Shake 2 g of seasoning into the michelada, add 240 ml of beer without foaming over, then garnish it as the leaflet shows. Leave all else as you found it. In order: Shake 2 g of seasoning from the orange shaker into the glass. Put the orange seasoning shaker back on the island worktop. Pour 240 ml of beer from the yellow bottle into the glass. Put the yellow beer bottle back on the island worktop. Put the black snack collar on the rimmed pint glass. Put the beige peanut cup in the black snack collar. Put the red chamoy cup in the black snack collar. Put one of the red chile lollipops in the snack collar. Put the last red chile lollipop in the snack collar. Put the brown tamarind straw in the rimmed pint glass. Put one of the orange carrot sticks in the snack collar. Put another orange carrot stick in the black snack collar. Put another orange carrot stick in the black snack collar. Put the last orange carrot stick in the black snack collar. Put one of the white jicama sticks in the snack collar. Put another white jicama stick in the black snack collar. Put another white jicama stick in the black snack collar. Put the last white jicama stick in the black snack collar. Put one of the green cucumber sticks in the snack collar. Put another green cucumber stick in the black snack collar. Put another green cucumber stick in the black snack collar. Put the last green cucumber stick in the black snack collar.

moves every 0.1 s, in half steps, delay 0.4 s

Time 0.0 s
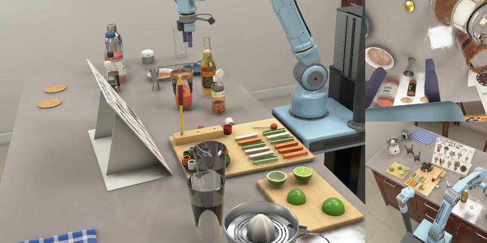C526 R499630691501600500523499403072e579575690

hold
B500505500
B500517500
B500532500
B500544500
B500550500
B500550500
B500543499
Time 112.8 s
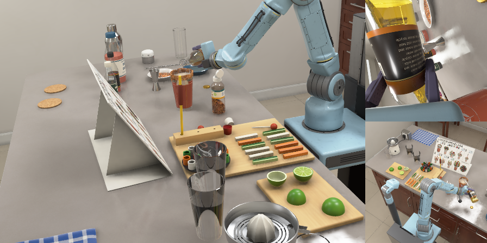C526 R506648688437534570522594474060e595573646

hold
hold
hold
hold
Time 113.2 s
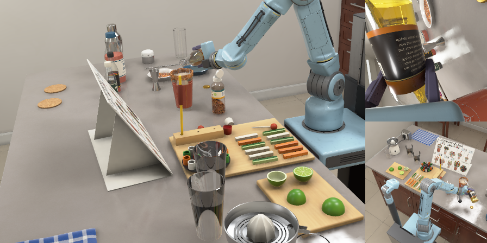C526 R506648688437534570522594474060e595573646

hold
hold
R501490502509500495500
R503482505519500493500
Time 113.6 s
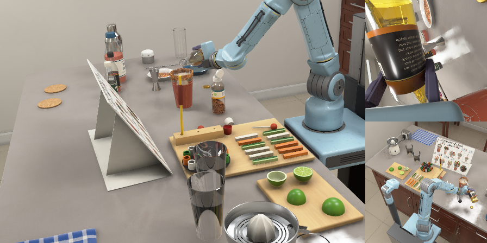C526 R506648688437534570522594474060e595573646

R502480504517500494500
R502484504512500494500
R501490502507500496500
R500494500
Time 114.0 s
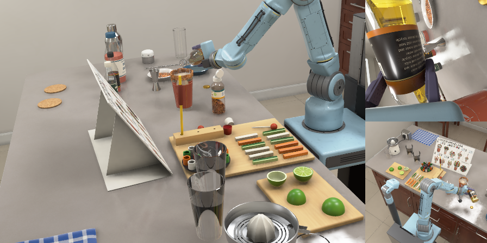C526 R506646689438530572525595482060e595573645

hold
hold
hold
hold
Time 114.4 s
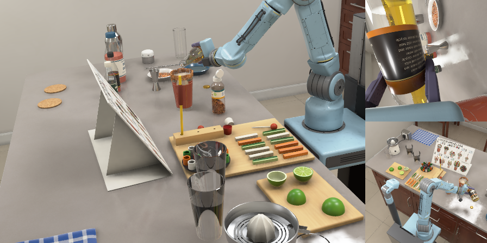C526 R506644689439529573528595486060e595573645

R500498500503500501500
hold
hold
R503498501500500500500
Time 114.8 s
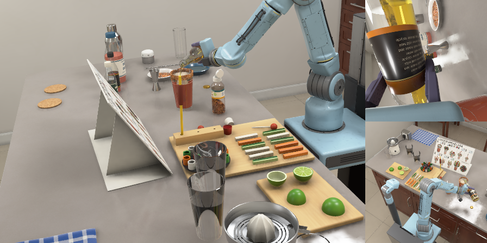C526 R506644689439529573528595486060e596573645

hold
hold
hold
hold
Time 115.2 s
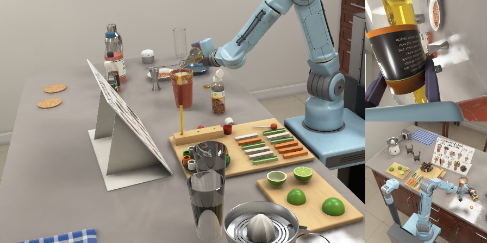C526 R506644689439528574528595487060e595573645

hold
hold
hold
hold
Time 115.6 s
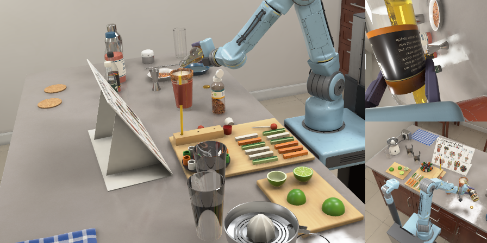C526 R506644689439529574528595486060e596573645

R500498500502500499500
hold
hold
hold
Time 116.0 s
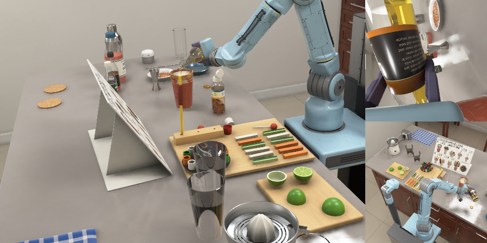C526 R506644689439529574528595486060e596573645

hold
hold
R500496500
hold
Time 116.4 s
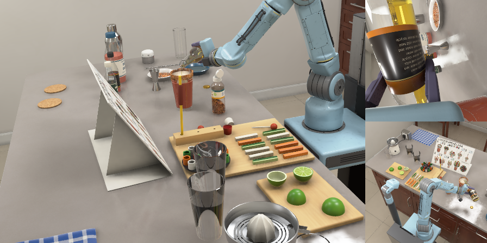C526 R506644690439528574528595487060e595573645

hold
hold
hold
hold
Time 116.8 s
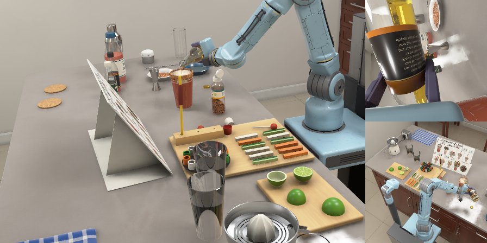C526 R506644690439528574528595487060e596573645

hold
hold
hold
R500500500
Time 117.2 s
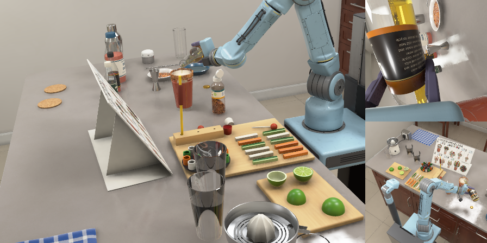C526 R506644690439528574528595487060e596573645

R500512496491500505500
R499522494482500509500
R498518496484500508500
R499508498491500505500
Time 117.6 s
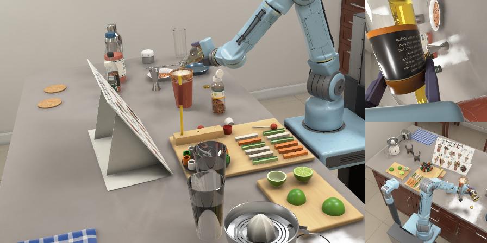C526 R506644690439528574528595487060e596573645

hold
hold
hold
hold
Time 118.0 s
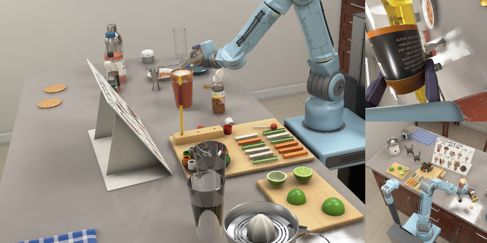C526 R506647689437533570523594477060e595573645

hold
hold
hold
hold
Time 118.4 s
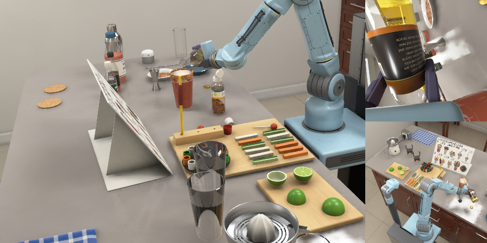C526 R506647689437533570523594477060e595573645

hold
hold
hold
hold
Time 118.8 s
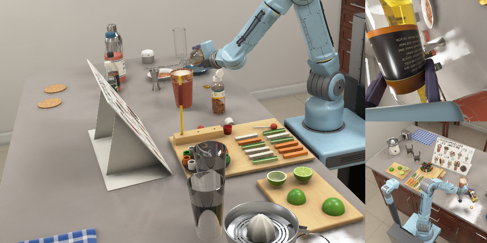C526 R506647689437533571523594477060e595573645

hold
hold
hold
hold
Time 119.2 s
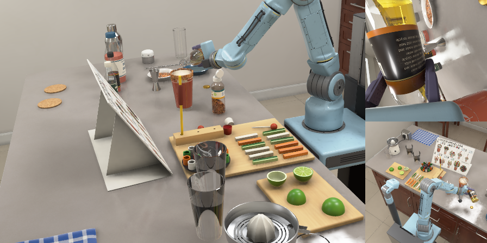C526 R506647689437533571523594477060e595573645

hold
hold
hold
hold
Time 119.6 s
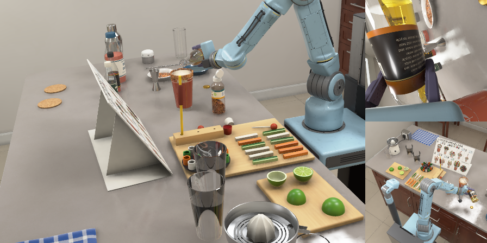C526 R506647689437533571523594477060e595573645

hold
hold
hold
hold
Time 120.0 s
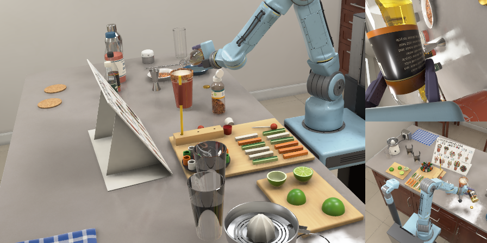C526 R506647689437533571523594477060e595573645

hold
hold
hold
hold
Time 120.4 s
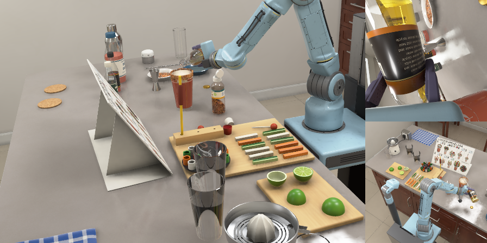C526 R506647689437533571523594477060e595573645

hold
hold
hold
hold
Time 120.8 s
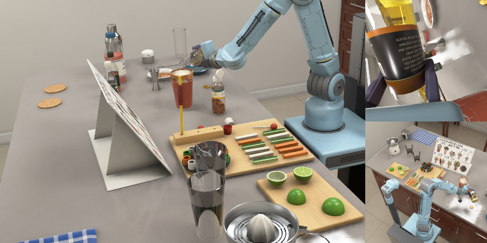C526 R506647689437533571523594477060e595573645

hold
hold
hold
hold
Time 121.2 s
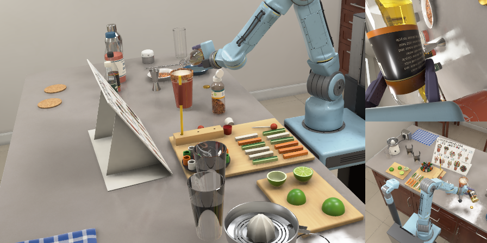C526 R506647689437533571523594477060e595573645

hold
hold
hold
hold
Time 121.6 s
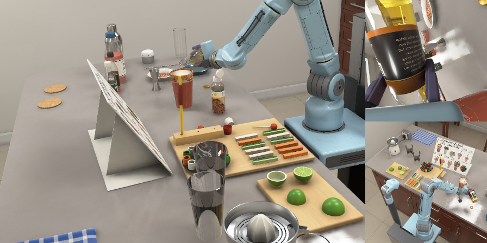C526 R506647689437533571523594477060e595573645

hold
hold
hold
hold
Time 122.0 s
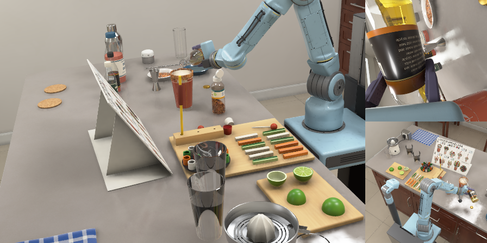C526 R506647689437533571523594477060e595573645

hold
hold
hold
hold
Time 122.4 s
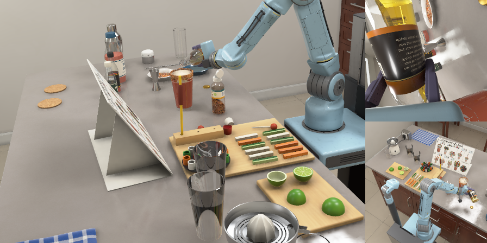C526 R506647689437533571523594477060e595573645

R502488504510500497500
R503480505519500493500e505502488
R502480504516500492500
R500484500512500494500
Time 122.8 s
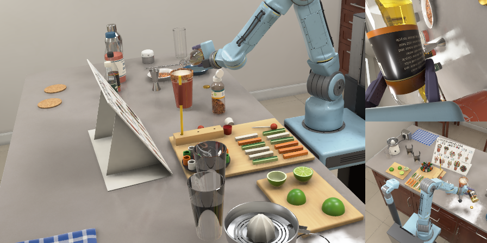C526 R506647689437532571524595478060e595573645

R501488502
hold
hold
hold
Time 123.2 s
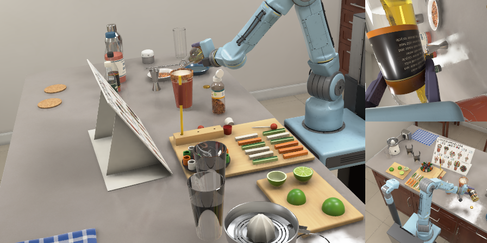C526 R506644690439528574529595488060e596573644

hold
hold
hold
hold
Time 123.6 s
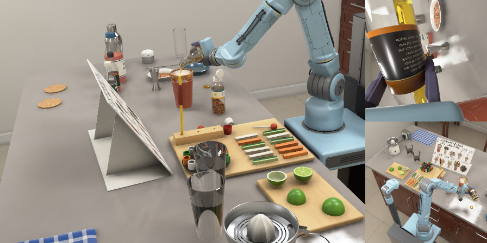C526 R506643690439528574529595488060e596573644

hold
hold
R500498500502500499500
hold
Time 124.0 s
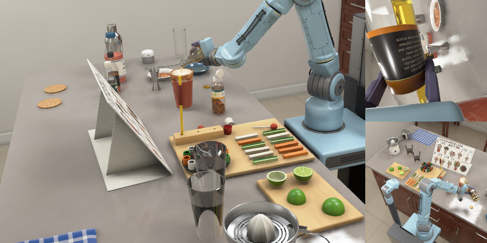C526 R506643690439528574529595488060e596573644

hold
R500500500499500503500
R501512497490500507500
R500524496480500510500
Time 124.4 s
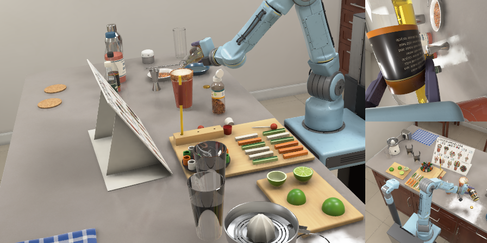C526 R506643690439528574530595489060e596573644

R496528493472500512500
R495526489469500514500
R495522487468500516500
R495518487470500516500
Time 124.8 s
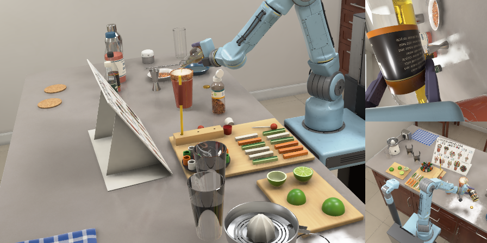C526 R506647689437532571524595479060e595573644

R496510493480500510500
hold
hold
hold
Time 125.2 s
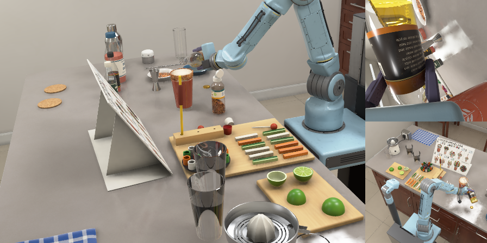C526 R505652686433540563513590458060e595573647

hold
hold
hold
hold
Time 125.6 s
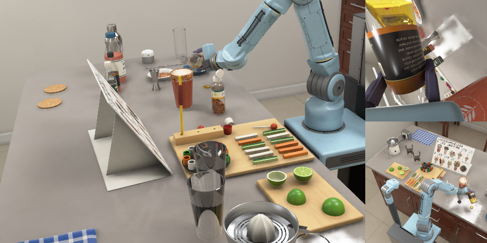C526 R505652686433540562513589456060e595573647

hold
hold
hold
hold
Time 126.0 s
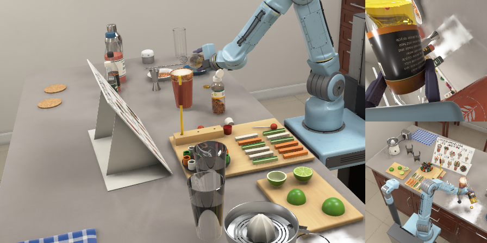C526 R505652686433540562513589456060e595573647

hold
hold
hold
hold
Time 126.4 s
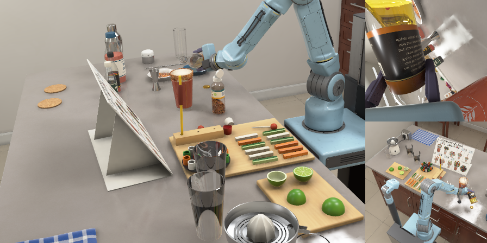C526 R505652686433540562513589457060e595573647

hold
hold
hold
hold
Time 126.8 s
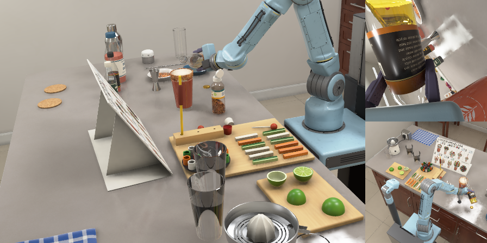C526 R505652686433540562513589457060e595573647

hold
hold
hold
hold
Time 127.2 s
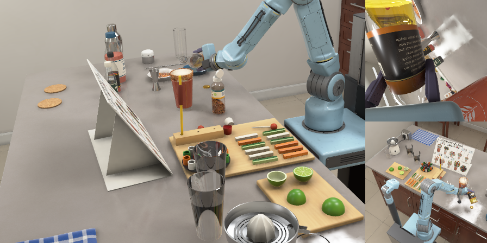C526 R505652686433540562513589457060e595573647

hold
hold
R502498499495500503500
R502498499486500507500
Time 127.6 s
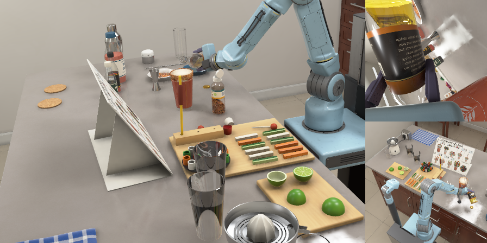C526 R505652686433540562513589457060e595573647

R500498500479500511500
R500498500472500515500
R500498500468500516500
R500494500470500516500
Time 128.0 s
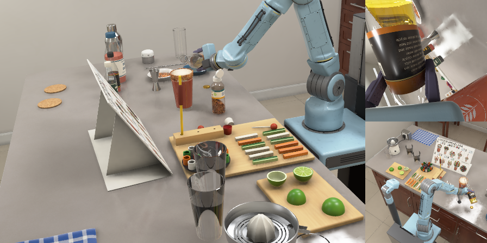C526 R505652686432542560510587452060e596573648

R501494497470500516500
R501494497468500516500
R500500496468502516500
R498504492470504516500
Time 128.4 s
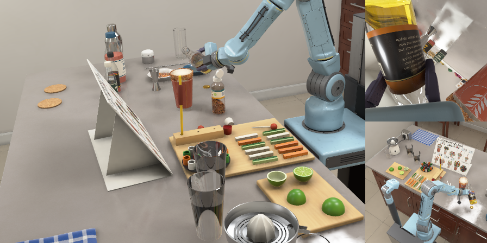C526 R504651686427546550501575433060e599571653

R498502488473512518500
R502500486476518519500
R505500484479522520500
R508496485481522519500
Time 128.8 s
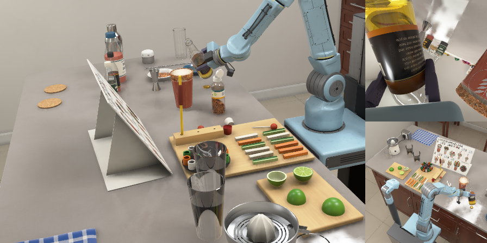C526 R504651685422547540491556418060e601570657

R510494484481522519500
R509492482480522517500
R509494482480524517500
R508494485481524519500
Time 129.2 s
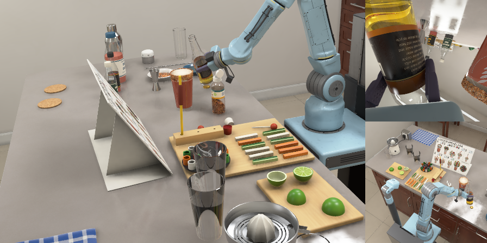C526 R505651682421543544471538412060e601570656

R508496485479522520500
R507502487480520517500
R507514492482518514500
R504526494488514511500
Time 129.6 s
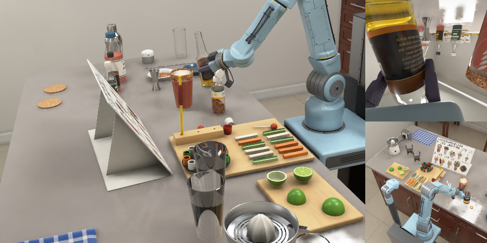C526 R507650678424539552452519414060e601570654

R502528499494508505500
R500524500
R502514499
R502504499
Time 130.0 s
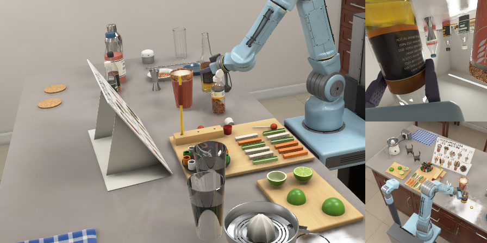C526 R508653676427538556439501420060e598572652

hold
hold
R500500500500500500512
R499500498
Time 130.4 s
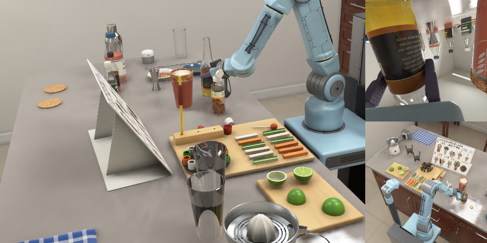C526 R508656676427538557439500421060e595573650

R495500496e499500489
R495500494
hold
hold
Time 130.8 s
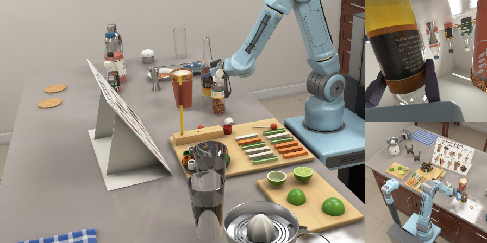C526 R508656676427538557439500421072e595573650

hold
hold
R500496500
R500486500e500486500
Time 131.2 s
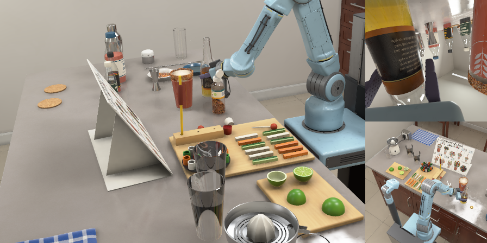C526 R507656675427538557439500421072e595573649

R500472500e500470500
R500458500e501460502
R500448500e509456504
R500450500e508456503
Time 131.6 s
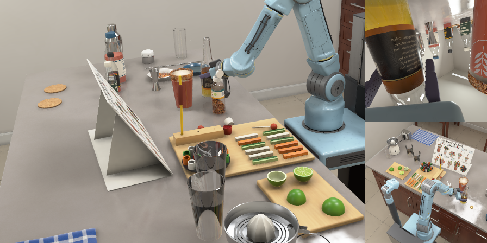C526 R507654675427538557439500421072e595572649

R500456500e503458501
R500462500e497460499
R500462500e497460499
R500460500e500460500
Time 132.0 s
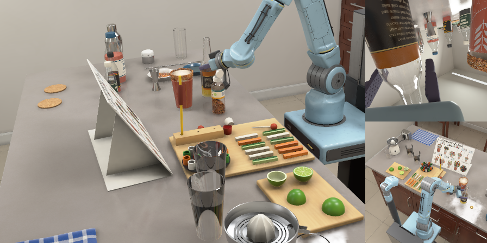C526 R508644675427538557439500421072e596563650

R500462500e500460500
R500460500e500460500
R500460500e499460498
R500464500e495460498
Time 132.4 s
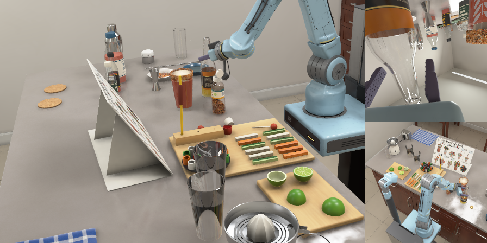C526 R508636675427538557439501421072e596554650

R500476500e488466495
R500490500e491482496
hold
hold
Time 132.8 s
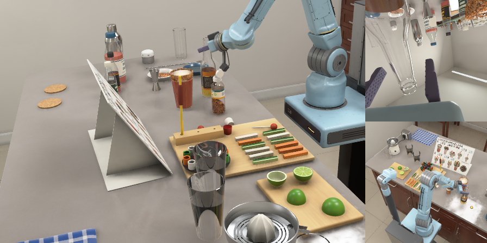C526 R508627675427538557439500421072e596545649

hold
hold
R489484505494500492500
R478468509486502482494
